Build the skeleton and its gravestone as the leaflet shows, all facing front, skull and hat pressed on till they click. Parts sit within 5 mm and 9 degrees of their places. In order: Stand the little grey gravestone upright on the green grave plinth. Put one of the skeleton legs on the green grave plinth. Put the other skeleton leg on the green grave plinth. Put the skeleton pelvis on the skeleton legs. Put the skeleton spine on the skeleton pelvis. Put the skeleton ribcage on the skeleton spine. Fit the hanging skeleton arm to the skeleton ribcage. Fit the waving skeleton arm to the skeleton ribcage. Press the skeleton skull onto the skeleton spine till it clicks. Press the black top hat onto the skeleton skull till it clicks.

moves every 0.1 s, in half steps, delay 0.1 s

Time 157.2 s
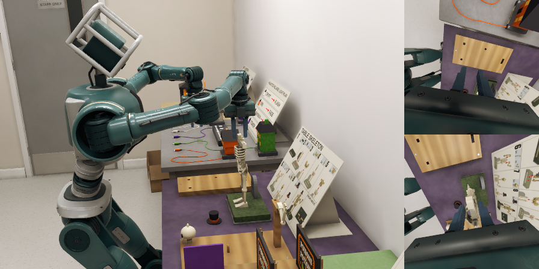C517 R527625645500600500599500510031e496580576 L487628695500600499600500510025e434578749

hold
hold
hold
R501474486
R505450468500500500505
R511452437
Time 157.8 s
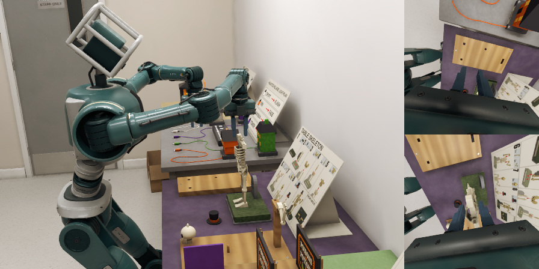C517 R527621643500600500599500510031e496579575 L487628695500600499600500510025e434578749

R516476411
R521498395
R521514395502500502500
R523522396
R525526398
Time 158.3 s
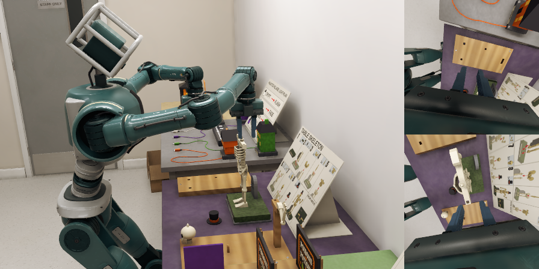C517 R532619619500600501599500510036e497578555 L487628695500600499600500509025e434578749

R527532398500502500500
R527534400502502500500
R527536400
R526538402
R528540402500500500500
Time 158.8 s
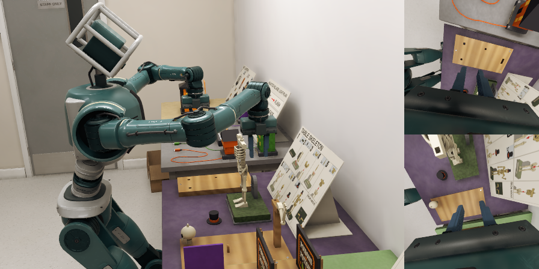C517 R539627592500600503600500509036e493583534 L487627695500600499600500510025e434578749

R528540402
R528542404502500500500
R528546404
R526548410
R523550422
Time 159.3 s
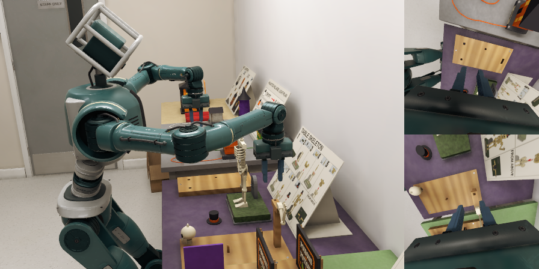C517 R547638567500600504600500509036e487589521 L487627695500600499600500510025e434578749

R515548447
R509544469
R503528488
hold
R500502502
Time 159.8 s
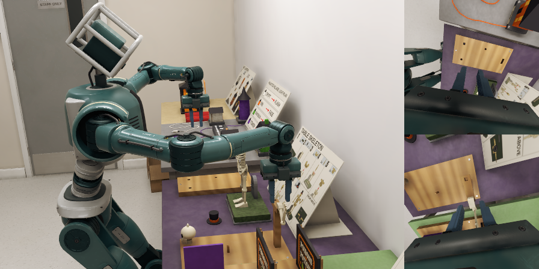C517 R550649556500600504600500509036e484594517 L487627695500600499600500510025e434578749

hold
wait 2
R500514500
R500528502
R500530502
R502518500
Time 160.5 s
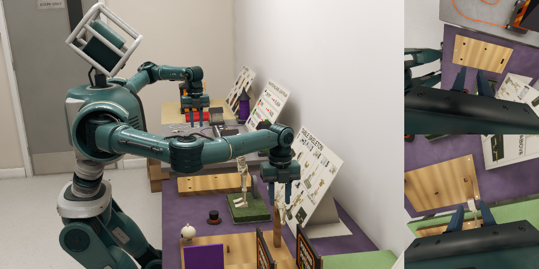C517 R550652557500600504600500509036e484595517 L487627695500600499600500510025e434578749

hold
R500502500
hold
R500500500502500498464
hold
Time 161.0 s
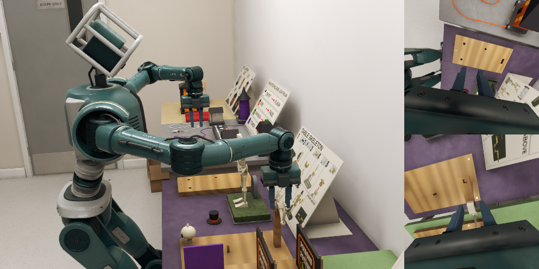C517 R550654557500600504600500509036e485596518 L487627695500600499600500510025e434578749

R498500500500500500500
hold
R500500500
hold
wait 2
R500478500
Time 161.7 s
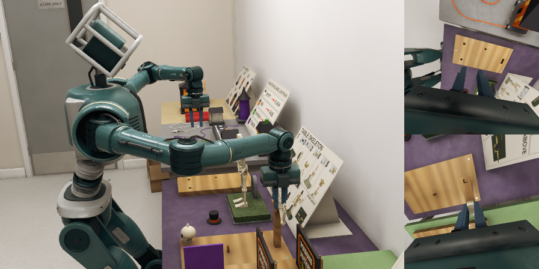C517 R550654557500600505600499509013e484597517 L487627695500600499600500510025e434578749

R500454504
R494438518
R489436535498500500500
R481438559e512466519
R475442578496500500500
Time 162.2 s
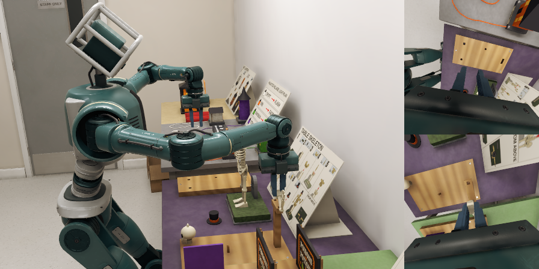C517 R549643560501600504600499509013e485592518 L487627695500600499600500510025e434578749

R472444588496500500500
R472444592496500500500
R472444592496500500500
R472442594496500500500
R470444592494500499500
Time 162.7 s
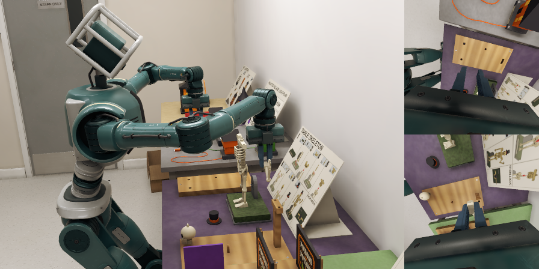C517 R542628583501600500600499509013e490584528 L487627695500600499600500510025e434579749

R472446592494500499500
R472448594496498500500
R470456596496498500500e510458571
R470474590e506456569
R473492580498500500500
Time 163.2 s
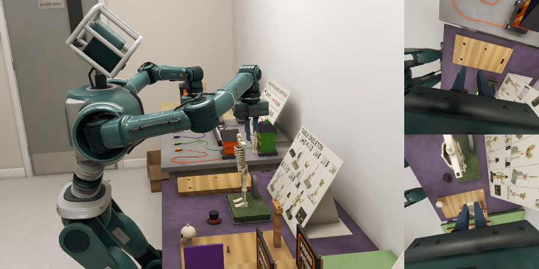C517 R533614607502600495599499510013e495575546 L487627695500600499600500509025e434579749

R481512557
R491524531
R497522512
R498512502
hold
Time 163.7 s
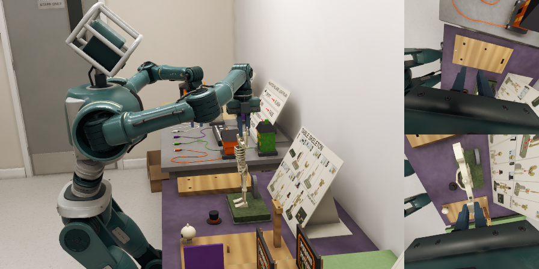C517 R529616620501600494599499510013e496573556 L487628695500600499600500509025e434578749

hold
hold
R500506500
R500512500
R500518500
R500518500
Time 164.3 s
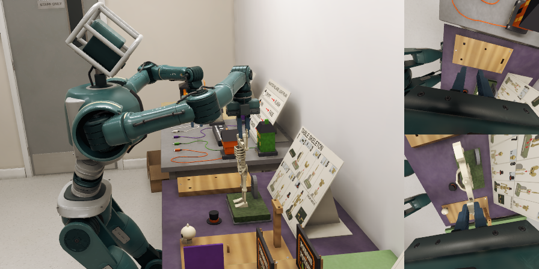C517 R529618620502600494599499510013e496574556 L487627695500600499600500510025e434578749

R500520500
R500520498
R500516498
R500512500
hold
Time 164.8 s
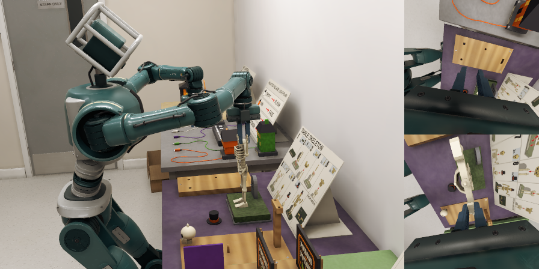C517 R529623620502600494599499510013e497576555 L487627695500600499600500510025e434578749

R500502500
hold
hold
R500500500500500498518
hold
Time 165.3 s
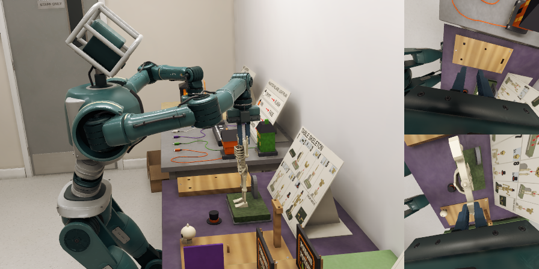C517 R529624620502600494599499510013e497577555 L487628695500600499600500510025e434578749

hold
hold
hold
hold
hold
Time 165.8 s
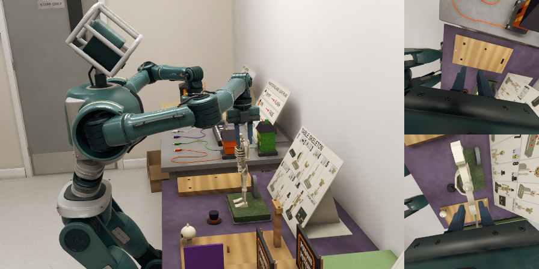C517 R529624620503600494599498510031e497576555 L487627695500600499600500510025e434578749

hold
R485474493
R465452483500500502539
R443462465
R424492447502500500500
R421524437
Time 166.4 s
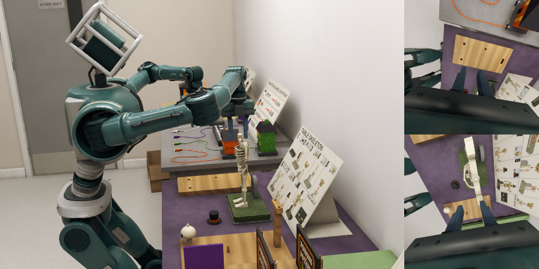C517 R522617616502600494599499510042e495573549 L487627695500600499600500510025e434578749

R423544435504500502500
R429560436
R435570436502502502500e470530423
R439576439502502502500
R441578441
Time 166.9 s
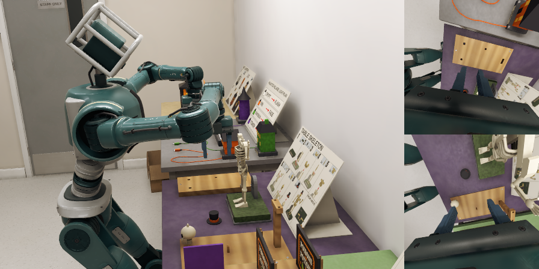C517 R503629599502600497599498510070e489579527 L487628695500600499600500510025e434578749

R443582443502500502500
R444584445504500502500
R444584449
R444584451
R448584455502500500500
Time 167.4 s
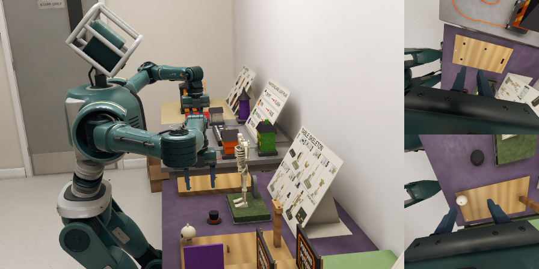C517 R488651584501600499600499509070e479591510 L487627695500600499600500510025e434578749

R453582462
R466570473e472526476
R479554484e487514489
R491532493e494510496
R498514498
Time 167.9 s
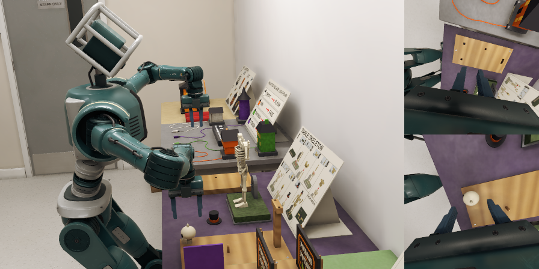C517 R478670576501600500600499509070e470599503 L487627695500600499600500510025e434578749

hold
hold
hold
R500524500
R502548500
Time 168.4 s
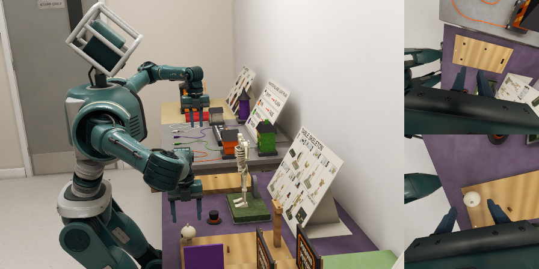C517 R478672576501600500600499509070e470600502 L487628695500600499600500510025e434578749

R500556498
R500550498
R500536500
R500520500
R500508500
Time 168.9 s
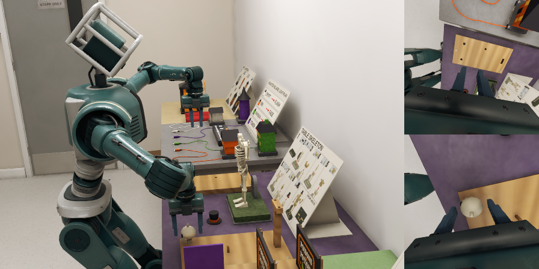C517 R478685576501600500600499509070e471606504 L487627695500600499600500510025e434578749

hold
hold
R500500500500500500460
R500500500500500500460
R500500500500500500460
R500500500500500500460
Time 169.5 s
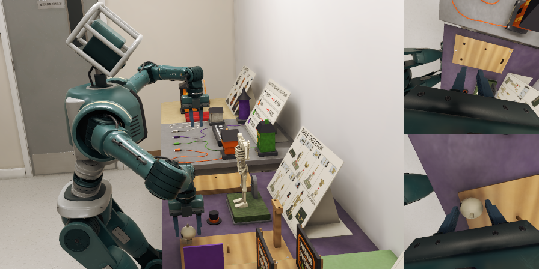C517 R478685575501600500600499509056e471606504 L487627695500600499600500510025e434578749

R500500500500500500460
R500500500500500500490
R500500500500500500490
R500500500500500500490
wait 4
R500478500
R502456502
R509440511
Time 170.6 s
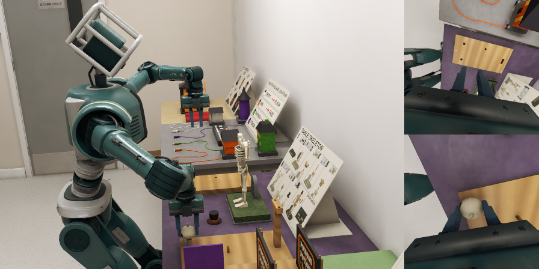C517 R478684575501600500600499509046e471606504 L487628695500600499600500510025e434578749

R518436522e521470512
R531430539e538466527
R542426550e547468542
R547424556e548466546
R549424556
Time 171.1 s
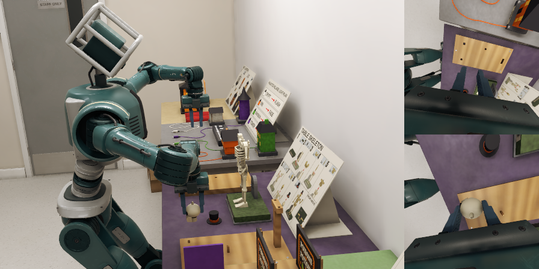C517 R484666583501600500600499509046e477598509 L487627695500600499600500510025e434578749

R550422554
R550422552
R548420550
R548420550
R548418548
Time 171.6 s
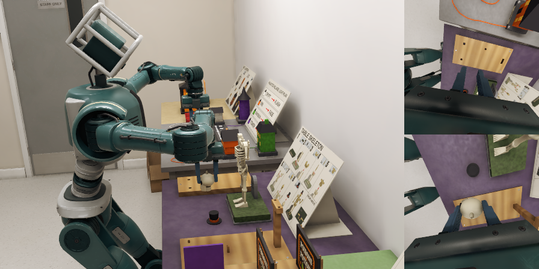C517 R497645597501600500600499509046e488588522 L487627695500600499600500510025e434578749

R548418548
R548418548500500500500
R548420548e515454558
R550420550
R552422553
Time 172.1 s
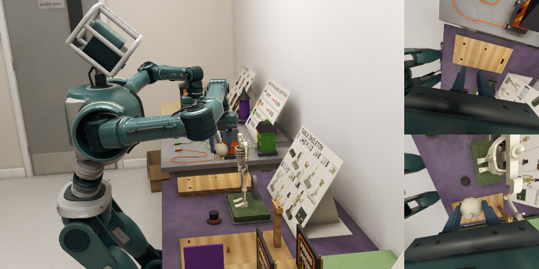C517 R509623610500600500600500510046e493578537 L487627695500600499600500510025e434578749

R556430555
R557440559
R555462561
R549484558
R535508541
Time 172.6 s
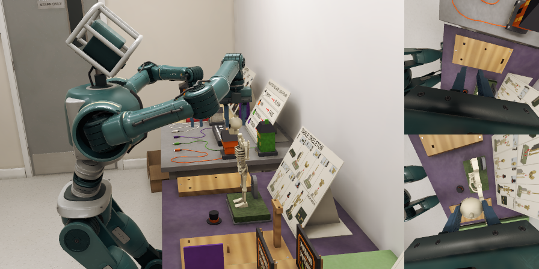C517 R523606625500600500600500510046e495569557 L487627695500600499600500510025e434578749

R520522522
R509520507
R504510502
hold
hold
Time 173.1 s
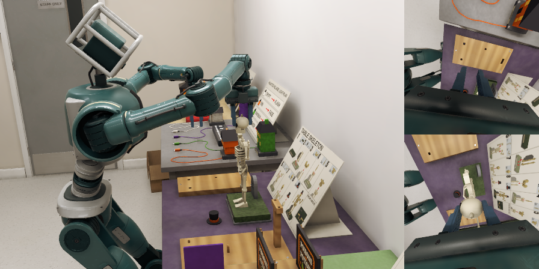C517 R528609631500600500600500510046e496570565 L487627695500600499600500509025e434578749

hold
R500508500
R500518500
R500524500
R500522498
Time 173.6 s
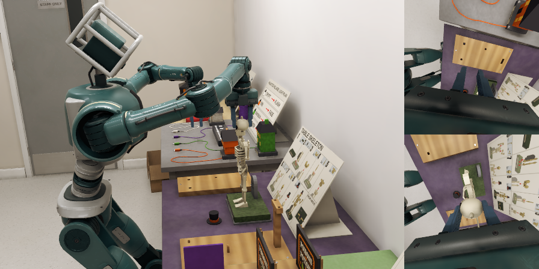C517 R528612631500600500600500510046e496571565 L487628695500600499600500510025e434578749

R500520500
R500520500
R498518500
R498518500
R500522500
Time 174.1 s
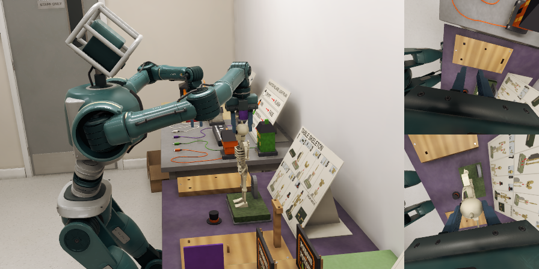C517 R528615631501600501600499510046e497574564 L487627695501600499600500510025e434578749

R502524500
R502524500
R502522500
R502516500
R502508500
R500500500
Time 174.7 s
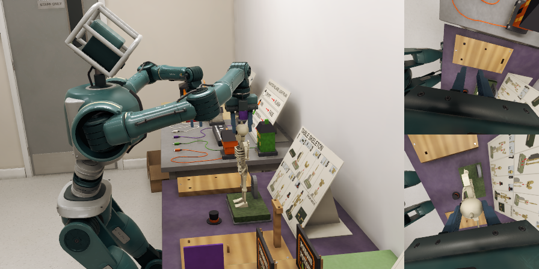C517 R528616631501600500600499509046e497574564 L487627695501600499600500510025e434578749

R500494500
R500492500
R500492500
hold
hold
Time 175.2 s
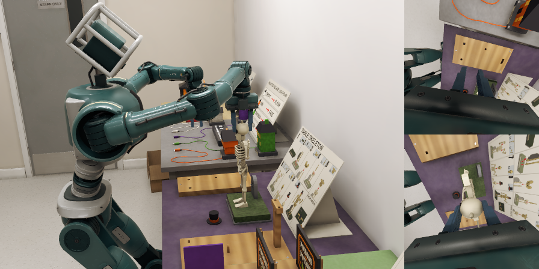C517 R528615631500600500600500510046e496573564 L487627695500600499600500510025e434578749

hold
R500502500
R500504500
R500506500
R500504500500500500520
hold
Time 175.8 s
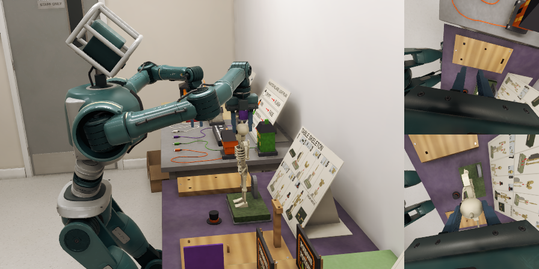C517 R528615631500600500600500510046e497574564 L487627695500600499600500509025e434578749

hold
hold
hold
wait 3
R500472500
R498444498
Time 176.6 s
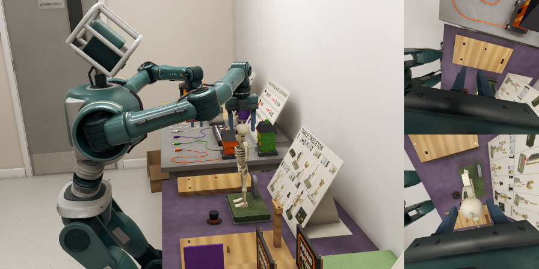C517 R528615631500600500600500510066e497574564 L487627695500600499600500510025e434578749

R489432491
R476442480500500500492
R457472460
R440506447
R436542446
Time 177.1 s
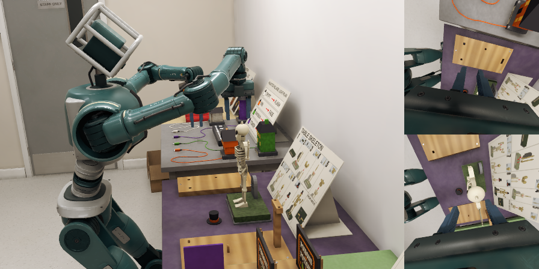C517 R523603627501600500600499510058e495567559 L487628695500600499600500510025e434578749

R442568455
R451588468
R460598476e500540458
R465602483
R471602487
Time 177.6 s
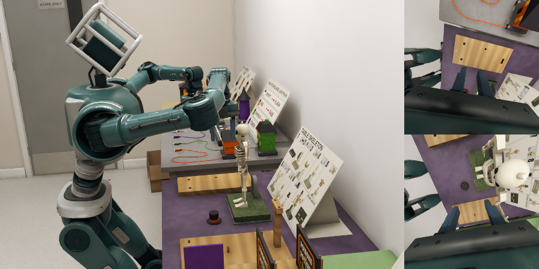C517 R509620616501600500600499510058e495576543 L487627695500600499600500510025e434578749

R475604492
R478606494
R480606496
R482606496
R484606499
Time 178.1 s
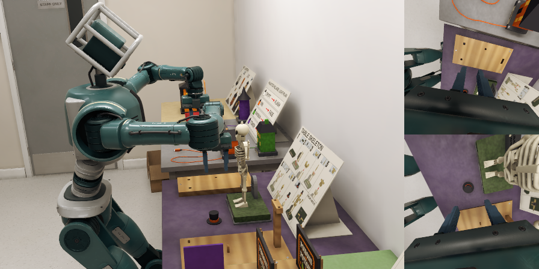C517 R503648614500600500600500509058e495589539 L487627695500600499600500510025e434578749

R486604501
R490600501500502500500
R492594501
R496576502e497534508
R498554500e497522506
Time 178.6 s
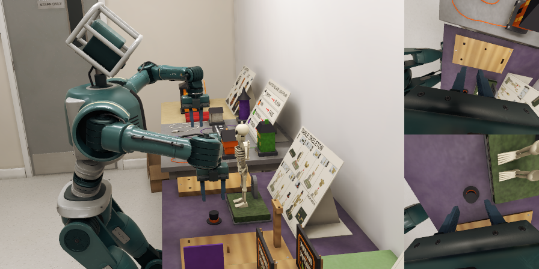C517 R500675614500600500600500508058e495603541 L487627695500600499600500510025e434578749

R500528500e498514502
R500512500e498508498
hold
R500500500
hold
